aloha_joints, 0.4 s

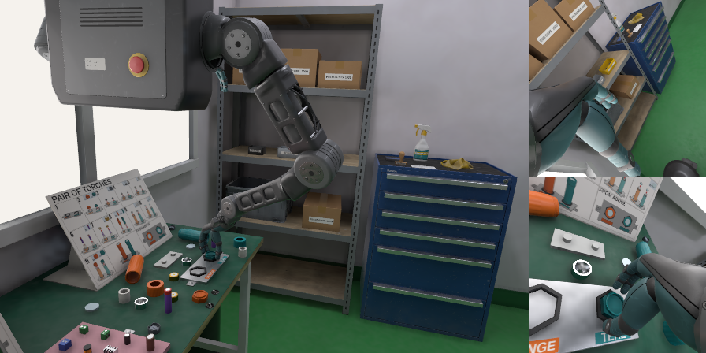R joints 11 38 -72 94 20 -26 6, 290 -64 30, 1 0 -100, 50 87 0, 53, tips 15 13 124, 24 81 126, 7 81 125, -10 40 66. L joints 62 -5 -6 74 19 -101 -18, 680 99 587, 0 1 -100, -82 58 0, 96, tips 15 12 123, 21 -106 124, 4 -106 125, -13 -107 122. Torso joints 554. Base. Camera -742 -505 563, 94 24 -22, 26 -97 4
[1.083, -0.083, -0.113, 1.283, 0.339, -1.760, -0.306, 1.00, 0.015, 0.012, 0.123, 0.021, -0.106, 0.124, 0.004, -0.106, 0.125, -0.013, -0.107, 0.122, 0.195, 0.660, -1.256, 1.643, 0.357, -0.451, 0.101, 0.55, 0.015, 0.013, 0.124, 0.024, 0.081, 0.126, 0.007, 0.081, 0.125, -0.010, 0.040, 0.066, 0.554, 0.000, 0.000, 0.000]

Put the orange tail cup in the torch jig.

[1.083, -0.083, -0.113, 1.284, 0.339, -1.760, -0.306, 1.00, 0.015, 0.012, 0.123, 0.021, -0.106, 0.124, 0.004, -0.106, 0.125, -0.013, -0.107, 0.122, 0.200, 0.750, -1.278, 1.795, 0.378, -0.501, 0.076, 0.55, 0.015, 0.013, 0.124, 0.024, 0.081, 0.126, 0.007, 0.081, 0.125, -0.010, 0.040, 0.066, 0.554, 0.000, 0.000, 0.000]
